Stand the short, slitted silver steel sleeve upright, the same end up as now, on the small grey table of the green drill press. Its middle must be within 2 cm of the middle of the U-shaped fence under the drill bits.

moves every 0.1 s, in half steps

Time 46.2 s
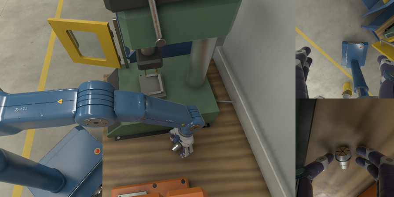C558 R519697308486598490556499417043t500470645i512530647m488529646e459592300 L364588458500600500578500438126t500575645i512426647m488426647e310520391

hold
Rt500504500i500494499m500496500
Rt500504500i500495500m500496500
Rt500504500i500496500m500496500
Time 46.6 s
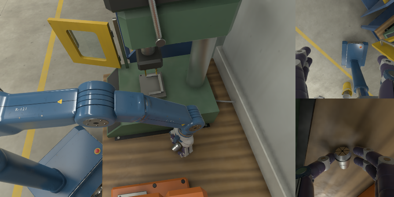C558 R519697308486598490556499417033t500474645i512523646m488525646e459592300 L364588458500600500578500438126t500575645i512426647m488426647e310520391

Rt500499500i500496500m500496500
Ri500496500m500496500
Ri500496500m500496500
Ri500501500m500496500
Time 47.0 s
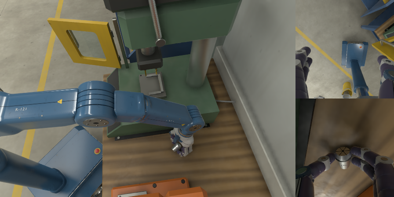C558 R519697308486599490556499417029t500473645i512519646m488520646e459592300 L364588458500600500578500438126t500575645i512426647m488426647e310520391

Rm500496500
Rm500496500
Rm500496500
Rt500503500i500498500m500499500
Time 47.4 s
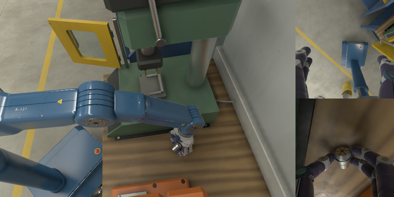C558 R519697308486598490556499417029t500473645i512521646m488516647e459592300 L364588458500600500578500438126t500575645i512426647m488426647e310520391

Rt500508498i500494498m500496498
R490490492t500509498i500493498m500495498
R490482492t500506498i500496499m500496498
R492472493t500506498i500495499m500495498
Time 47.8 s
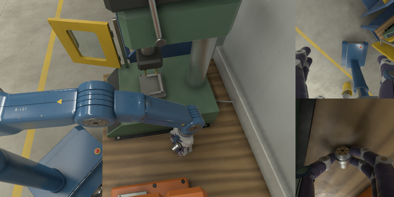C558 R518697308486598490556499417024t500476645i512519646m488515646e459591300 L364588458500600500578500438126t500575645i512426647m488426647e310520391

R493458491t500506498m500495498
R493448491t500507498i500492498m500495499
R493448491t500508498i500491497m500496499
R492458493t500508498i500493498m500495499
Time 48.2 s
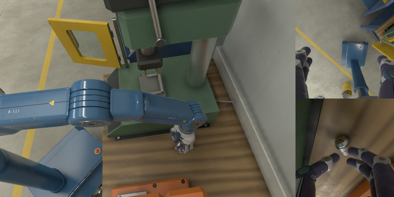C558 R519689308486599490556499417012t500483643i512513644m488510644e459585296 L364588458500600500578500438126t500575645i512426647m488426647e310520391

R492474493t500507498i500495499m500495499
R493486491t500499503i500501503m500501503
Rt500497504i500502503m500501503
Rt500498503i500500502m500500502
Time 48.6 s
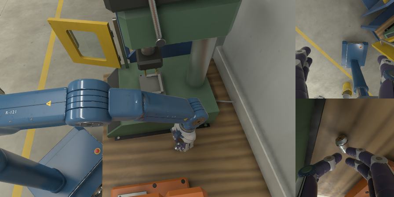C558 R519686308486599490556499417008t500485644i512511646m488509646e458583295 L364588458500600500578500438126t500575645i512426647m488426647e310520391

Rt500503501i500497501m500496501 L495500496
Rt500505500i500496500m500495500
Rt500505500i500495500
Rt500505500i500495500
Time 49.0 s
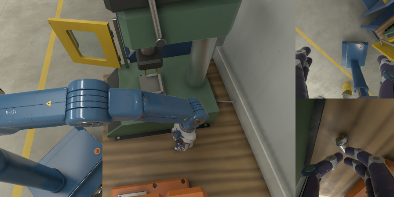C558 R519686308486599490556499417000t500489645i512508647m488505647e458583296 L364588458500600500578500438126t500575645i512426647m488426647e310520391

R493494491500498500500t500489500i500514500m500517500
R492498493500494500500t500478500i500521500m500525500
R492500493500488500500i500522500m500524500 L498498495
R494500493500484500500i500514500
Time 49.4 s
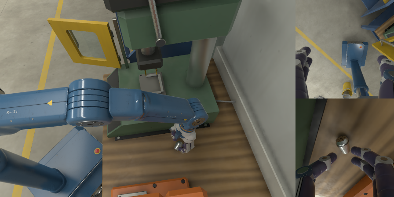C558 R519687309486599490560500420034t500473646i512523647m488524647e458584296 L364588458500600500578500438126t500575645i512426647m488426647e310520391

R494502493500482500500t500496500
R494504493499482502500i500503500
R494504493499482502500
R493506495500482500500
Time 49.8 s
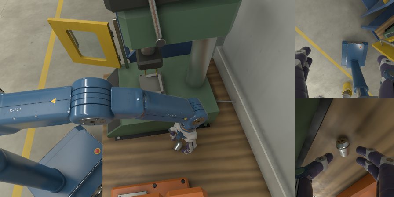C558 R520689309486598488571501429045t500468646i512530647m488530647e459587299 L364588458500600500578500438126t500575645i512426647m488426647e310520391

R493508495500486500500
R492510493500488500500
R490510492500490500500
R490512492
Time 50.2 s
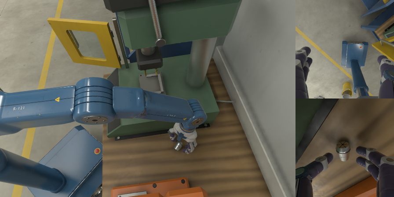C558 R520693310487598487578502437045t500468646i512530647m488531647e459590301 L364588458500600500578500438126t500575645i512426647m488426647e310520391

R491512490
R491510490
R490506492
R490504492
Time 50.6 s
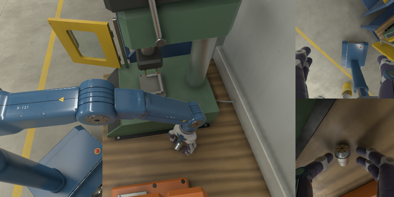C558 R520697309487598487578502437045t500468646i512530647m488531647e459593302 L364588458500600500578500438126t500575645i512426647m488426647e310520391

R490500492
hold
hold
R488490493t500501500i500499500m500499500
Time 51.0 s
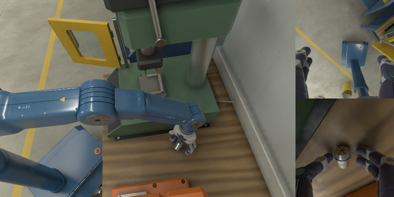C558 R521698309487598487578502437045t500468646i512530647m488531647e459594303 L364588458500600500578500438126t500575645i512426647m488426647e310520391

R485488494t500504499i500497499m500497499
Rt500509498i500493499m500493499
Rt500514497i500489498m500490498
Rt500504501i500496501m500496501
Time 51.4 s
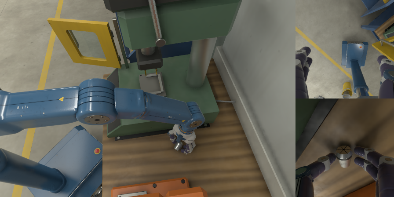C558 R520697310487598487578502437031t500477644i512524646m488525646e459593302 L364588458500600500578500438126t500575645i512426647m488426647e310520391

R490492492t500501502i500497501m500497501
Rt500495502i500502501m500498501
Ri500502500m500496500
Rt500497500m500495500
Rm500495500
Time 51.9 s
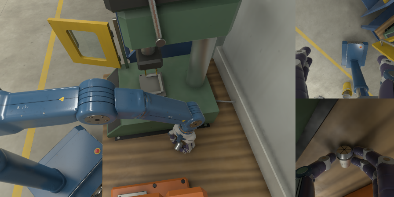C558 R520697310487598487578502437031t500474646i512525647m488519647e459593302 L364588458500600500578500438126t500575645i512426647m488426647e310520391

Rt500501500i500499500m500499500
Rt500507498i500495499m500497499
Rt500513496i500491497m500494497
Rt500515495i500489497m500490497
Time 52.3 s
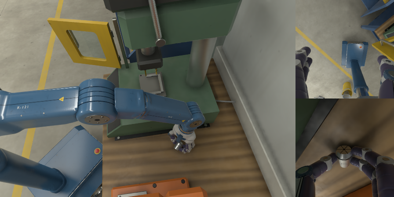C558 R520697310487598487578502437023t500479644i512521646m488517646e459593302 L364588458500600500578500438126t500575645i512426647m488426647e310520391

Rt500510497i500492498m500492497
Rt500510497i500492498m500491497
hold
Rt500511497i500491498
hold
Rt500512496m500491497
Rt500513496i500490497m500490497
R490486492
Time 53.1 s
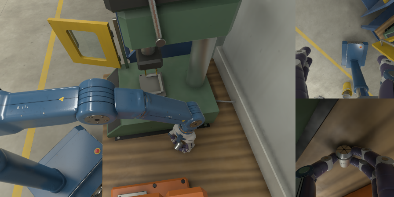C558 R520697310487598487578502437022t500479645i512521646m488517646e459593303 L364588458500600500578500438126t500575645i512426647m488426647e310520391

R491480490
R491468490
R490460487
R490452487
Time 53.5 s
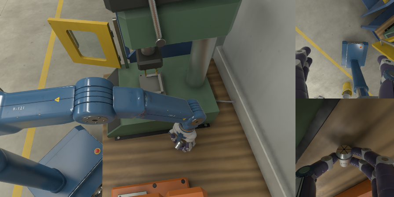C558 R520692310487598488578502437022t500479645i512521646m488516646e459589300 L364588458500600500578500438126t500575645i512426647m488426647e310520391

R492450488
R492454488
R492464488
R492478488
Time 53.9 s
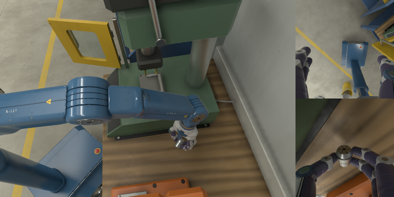C558 R520685309488598488578502437022t500479645i512521646m488516646e458583297 L364588458500600500578500438126t500575645i512426647m488426647e310520391

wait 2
R490492492
hold
R492486493504500501500
R493476495510496502500
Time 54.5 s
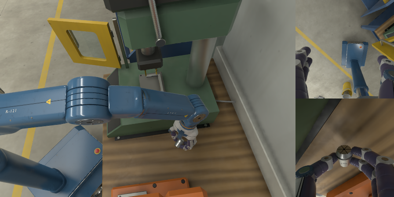C558 R520684309487598489578503438022t500479645i512521646m488516646e458583296 L364588458500600500578500438126t500575645i512426647m488426647e310520391

R494464498518490503500
R492452503529484503500
R488438508542478502500
R486428514551472501500
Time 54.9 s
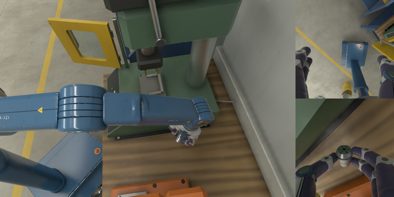C558 R520676313485599508585517450022t500480645i512521646m488516646e457578288 L364588458500600500578500438126t500575645i512426647m488426647e310520391

R482424517556470501500
R476426523559470498500
R468436530560470496500
R464444535561470494500
